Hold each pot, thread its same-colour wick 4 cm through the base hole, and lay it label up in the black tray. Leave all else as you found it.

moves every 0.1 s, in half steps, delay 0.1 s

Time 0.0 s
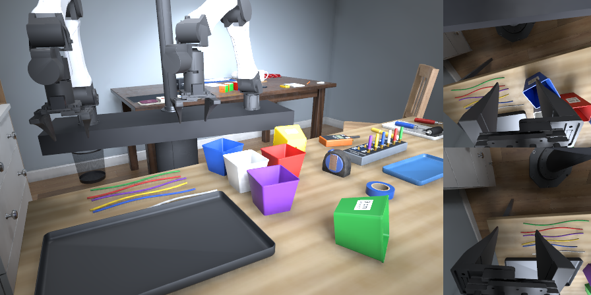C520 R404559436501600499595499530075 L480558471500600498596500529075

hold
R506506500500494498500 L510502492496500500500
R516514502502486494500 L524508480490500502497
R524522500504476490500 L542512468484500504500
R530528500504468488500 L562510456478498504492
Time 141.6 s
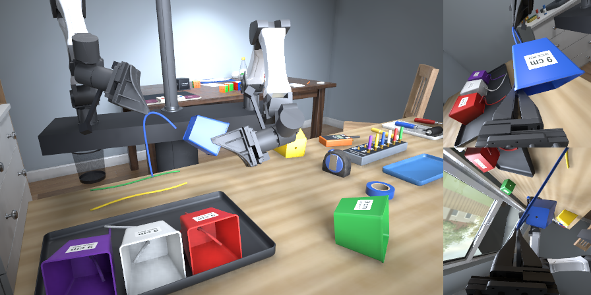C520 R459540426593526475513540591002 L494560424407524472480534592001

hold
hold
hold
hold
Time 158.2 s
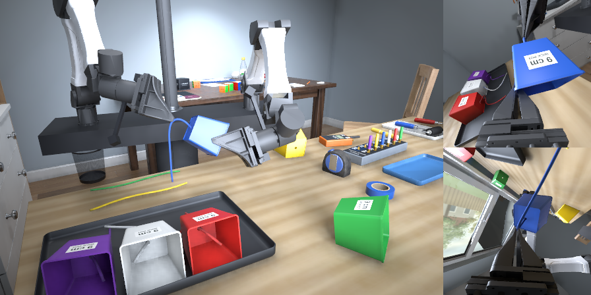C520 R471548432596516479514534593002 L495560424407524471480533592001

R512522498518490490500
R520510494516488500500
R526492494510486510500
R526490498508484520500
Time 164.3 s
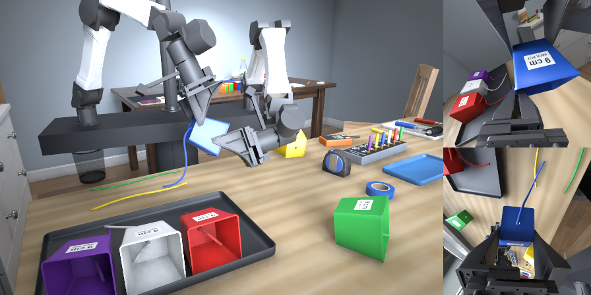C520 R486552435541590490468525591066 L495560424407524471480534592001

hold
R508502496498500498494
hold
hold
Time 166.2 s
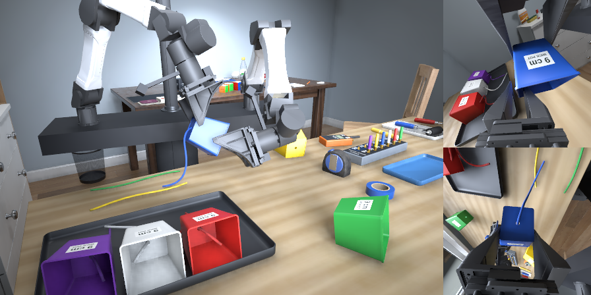C520 R486551435540591490468525591065 L496560425407523471480534592022

R430428494496520518500 L572508508498500498505
R424434492498526520500 L568508512490500482500
R422446488500528522500 L558508518480502464510
R420466486502528526500 L548506528478506452500
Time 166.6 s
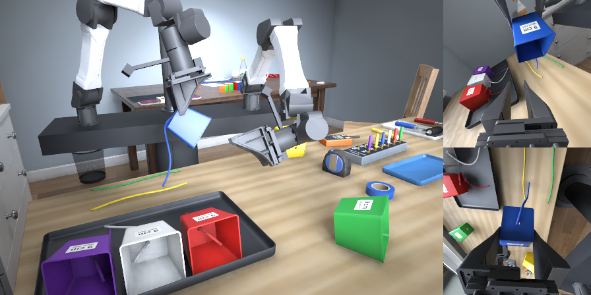C520 R473544436525596487474520595065 L508561427408527470482538591027

R418480486504530528500 L544490534480514446507
R422486484504532524500 L540474536480520444500
R426488480506534522500 L542468540480526444508
R432490474506536518500 L546478546484530448500
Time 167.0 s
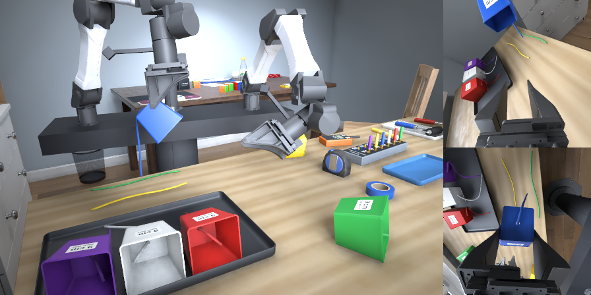C520 R458539433505599487490514599065 L515564435419553475505549587041

R434492468504540514500 L552492550486534448507
R438492464504540508500 L558504550488536450500
R446492460502540502500 L564506546488538452507
R452494458502540498500 L572512538488538454500
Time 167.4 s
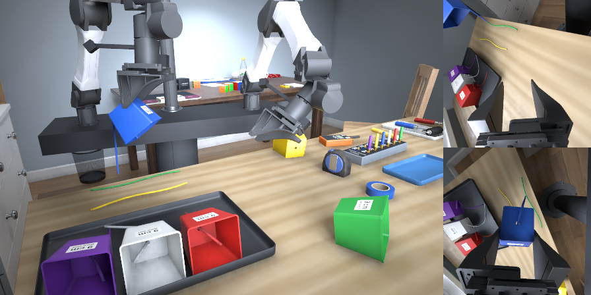C520 R445537428494599491513510599065 L524564445437577486541548578056

R456500458502540494500 L578516532488540454508
R460504456502540490500 L584520530490542454500
R462508452500540488500 L590520530492542454504
R466508444498540486500 L594520539498544456500
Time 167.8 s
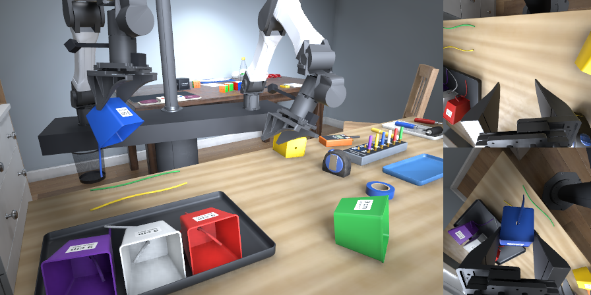C520 R436537420496600492539509592065 L537571453460592496573534559071

R468510436496540484500 L596520547502544458500
R466508438496538484500 L588514546504538464500
R460508446498538486500 L578508540504532470500
R454514460504538488500 L562502528504524478500
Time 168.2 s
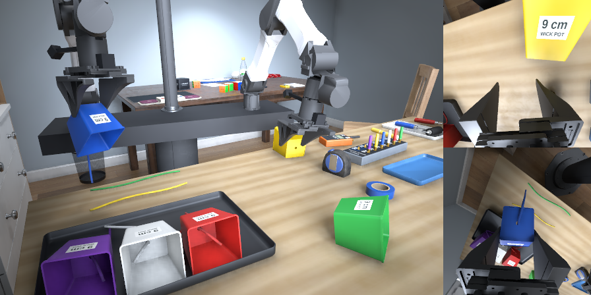C520 R428538409503600491562505578065 L555576462487599506593510535075

R456522466508536490500 L546498522502518484500
R484534444498530486500 L528496512500510490500
R516546420484526482500
R526558412474524482500
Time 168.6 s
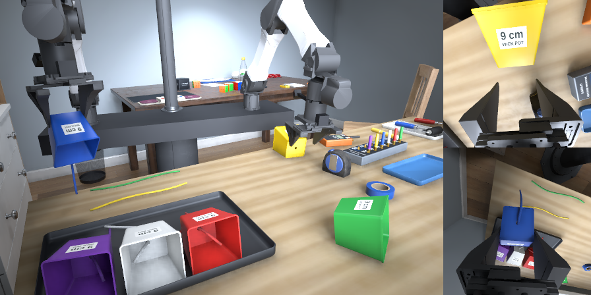C520 R422543399509599490579499561065 L563577467498599511597499522075

R524564422474522482500
R520566436472520480500
R516562444470520480500
R510554458470518482500
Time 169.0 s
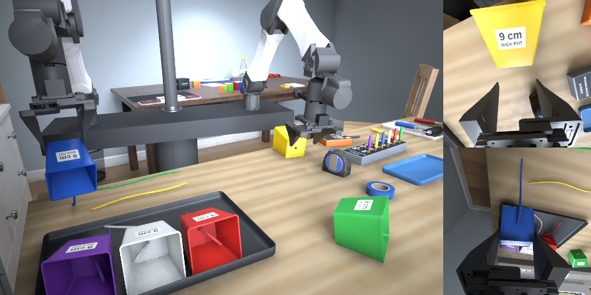C520 R426553385517594472586499551064 L563577467498599511597499522075

R508540468472514482500
R506522476474512484500
R504508480478508488500
R502496486484506492500
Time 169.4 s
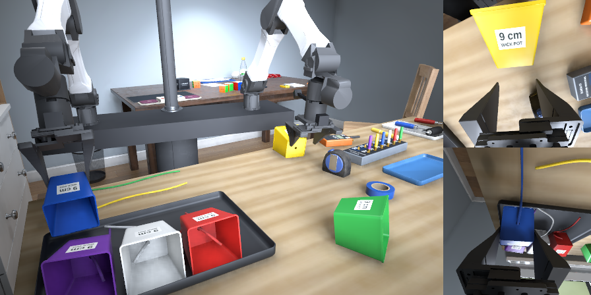C520 R428566380523587456591498542064 L563577467498599511597499522075

hold
hold
R498486496
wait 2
R502496488496502498500 L506496506
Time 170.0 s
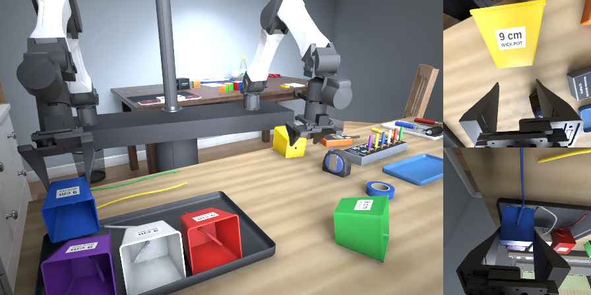C520 R428568379524584451591498541065 L563577467498599511597499522075

R506508484496502500500 L504498514498502496500
R508520484494502498500 L504502526
R508526486490502494500 L504506532
R508516486484500490500 L502508532498500496500
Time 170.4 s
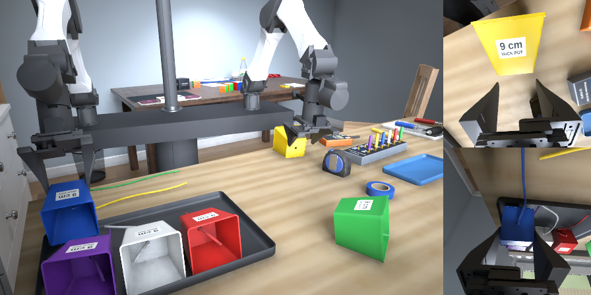C520 R429569377525582449591498541065 L563579471499599512598499522075

R506506490482500490500 L500508528
R506498490482502490500 L500506522
R502490488480502490500 L502504518
R504484482478502490500 L506500508
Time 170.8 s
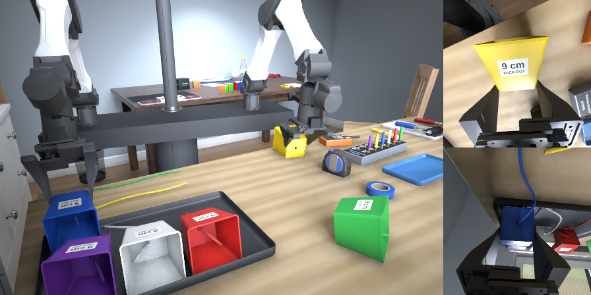C520 R430574376528576442591498541065 L561581477499599513598498522075

R506484478476502488500 L508498502496500498485
R506496482478500488500
R504512490482500490500
R502516496482500490500
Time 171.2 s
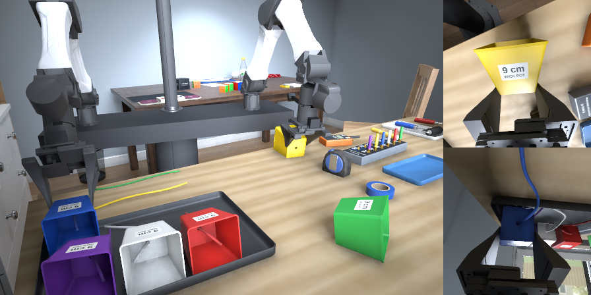C520 R430576374532568434591498541065 L561582478499599512598499522065

R500520500482500490500 L506494496
R496526508486500492500 L506494496496502496493
R496530512490500492500
R496528512492502494500
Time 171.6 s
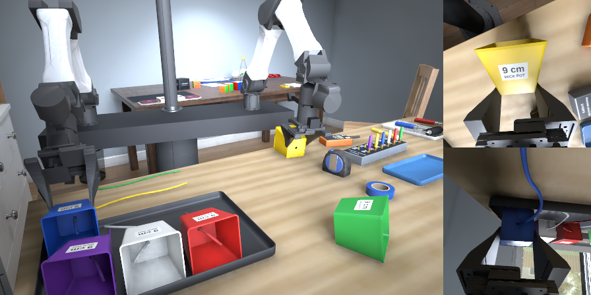C520 R430578373536556425591498542065 L561582478499599513598498522064

R496522508494502494500
R496514504
R498512504500500498510
hold
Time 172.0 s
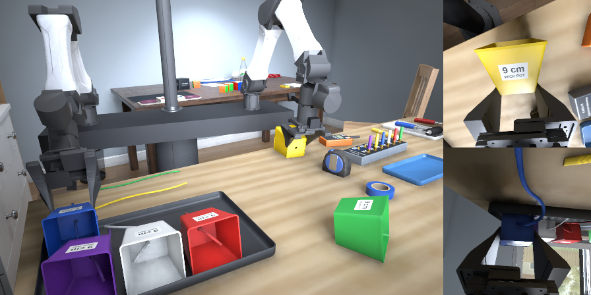C520 R430579374536553423591498541071 L561582478499599513598498522064

hold
hold
hold
hold
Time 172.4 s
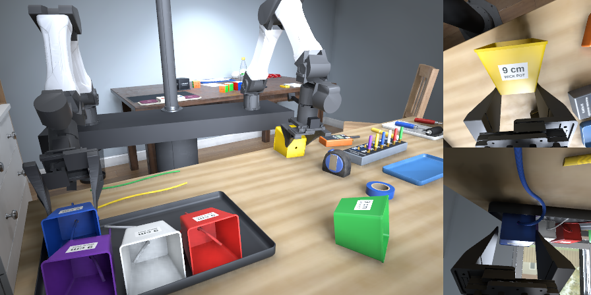C520 R430579374536553423591498541075 L561582478499599513598498522064

hold
R492492514498500500500 L496474490496510496500
R486472526496498500500 L486456484496518496500
R478460544496498500500 L474452478496530498500
R478452552496496500500 L466462470496540498500
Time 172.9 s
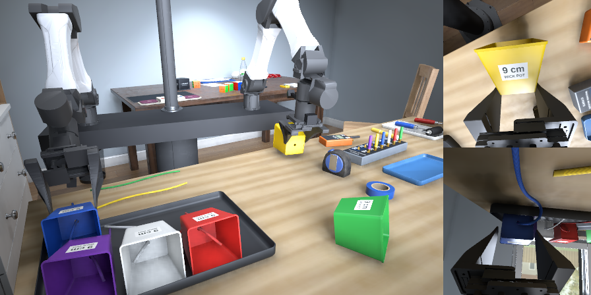C520 R428578378536553424591498542075 L559578477500599512599498515064

R500468560500480508500 L460474468498546498500
R528488562508462518494 L456482468498548498500
R540502554510452524500 L452494476502548500500
R546500546508446524491 L450504482504546500500
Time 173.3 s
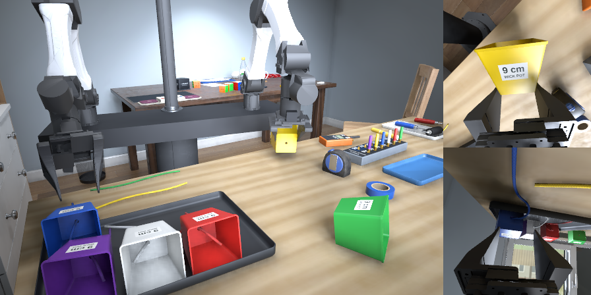C520 R430576391545561435581505559069 L549575471503599511598499481064

R548492536506444522500 L454508482504544498500
R548486532504444520491 L460512480502538498500
R546492534506444518500 L472512484500528498500
R546500536508444518491 L482512488500520498500
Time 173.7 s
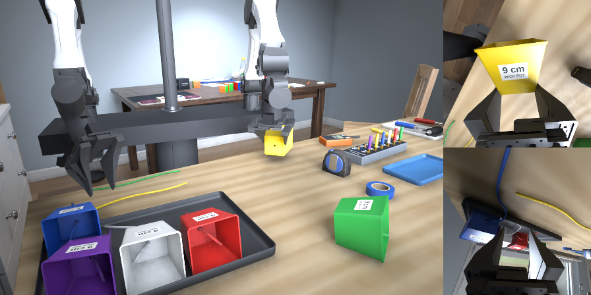C520 R437578399553572455556510582051 L541577468505599511591500459064

R548506538508442516500 L490510492500512498500
R548514542510442514491
R550520550512442512500 L500506494500504498500
R554520556514440510492
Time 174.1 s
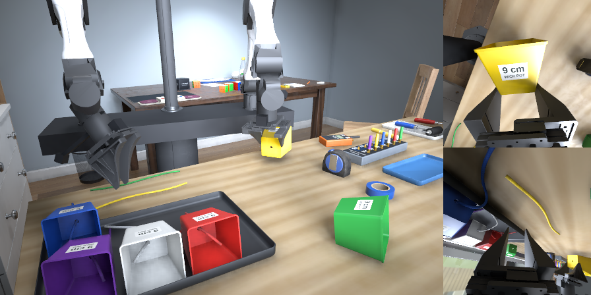C520 R446578406558579480521510597033 L539577467506599510589500454064

R556518558514440508500
R556518558514442506500
R548520554512448502500
R540520548510454500500
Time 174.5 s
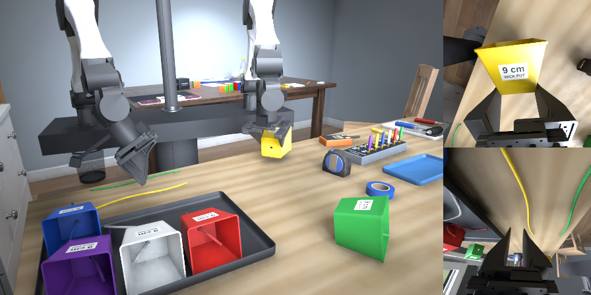C520 R456581417556583509482502598025 L539577468506599511589500454064

R528518538508466500500
R520514526506476498500
R512510516506486498500
hold
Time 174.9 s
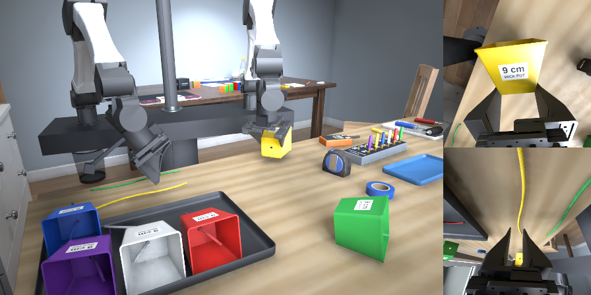C520 R460584423553582524462498592025 L539577468506599511589500454064

hold
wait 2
R506514506502498502500 L502512498500502498500
R506522508500500502500 L500520502502502498500
R508530506 L500526504
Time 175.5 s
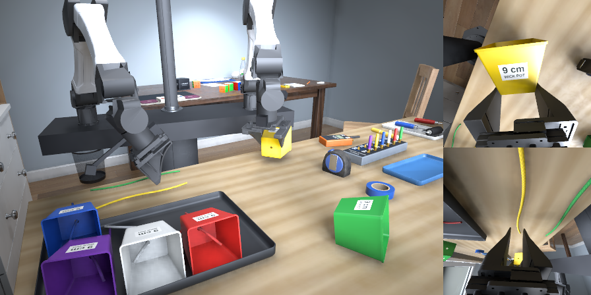C520 R460584424552582524461497592025 L539578467506599511589500454064

R506538508 L502530508
R500544512 L500528508504502500500
R496542512 L498524508504504500500
R496536510
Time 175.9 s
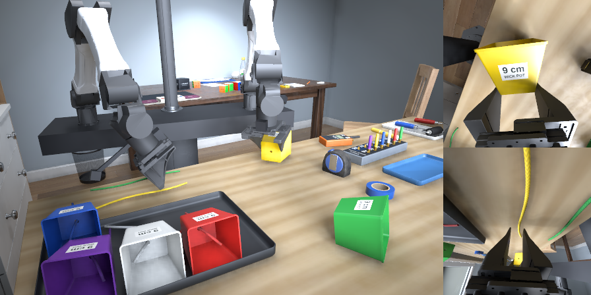C520 R462588424553582523461499592025 L539581467506599511589500454064

R496530508
R496524508502500504500
R496524508502500504475 L498512504502502500511
hold
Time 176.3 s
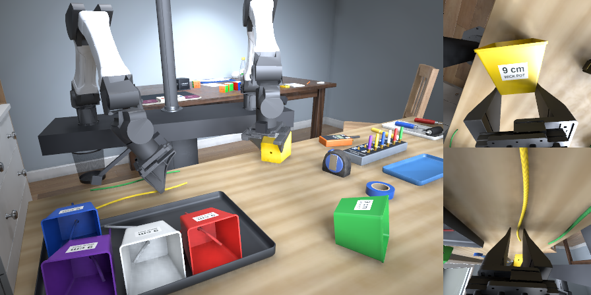C520 R462591424553582523461499592025 L539582468506599511589500454064

hold
hold
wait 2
L488500488502500500500
L478488470502498502500
